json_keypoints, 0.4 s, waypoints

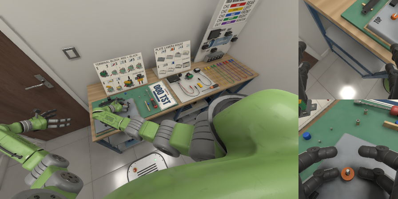R 595 -26 60, 43 -72 -54, -86 -51 0, 28, tips 18 -22 130, 18 22 130, -18 22 131, -18 -22 130. L 592 410 149, 45 -54 -71, -77 -64 0, 126, tips 18 73 147, 18 -73 147, -18 -73 147, -18 73 147. Base. Camera 100 -25 773, 52 -22 -82, -39 -92 0
{"right": {"points": [543.3, 60.4, 125.4, 615.3, -14.1, 60.3, 574.2, -38.4, 60.1], "thumb": [18.4, -22.0, 130.5], "index": [18.4, 21.7, 130.5], "middle": [-18.4, 22.1, 130.7], "ring": [-18.4, -21.8, 130.4]}, "left": {"points": [538.0, 475.3, 234.1, 536.0, 363.4, 149.1, 648.3, 456.9, 149.1], "thumb": [18.4, 73.0, 147.3], "index": [18.4, -73.3, 147.0], "middle": [-18.4, -73.3, 147.0], "ring": [-18.4, 73.3, 147.0]}, "base": [0.0, 0.0, 0.000]}

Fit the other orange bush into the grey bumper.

{"right": {"points": [543.7, 57.7, 143.0, 615.4, -17.1, 77.9, 574.1, -41.3, 77.8], "thumb": [18.4, -22.5, 130.4], "index": [18.4, 22.4, 130.4], "middle": [-18.4, 23.1, 131.2], "ring": [-18.4, -21.6, 130.6]}, "left": {"points": [544.2, 454.0, 230.4, 554.4, 348.1, 145.6, 648.6, 434.8, 145.4], "thumb": [18.4, 60.6, 146.7], "index": [18.4, -61.8, 147.1], "middle": [-18.4, -61.8, 147.1], "ring": [-18.4, 61.8, 147.1]}, "base": [0.0, 0.1, 0.000]}
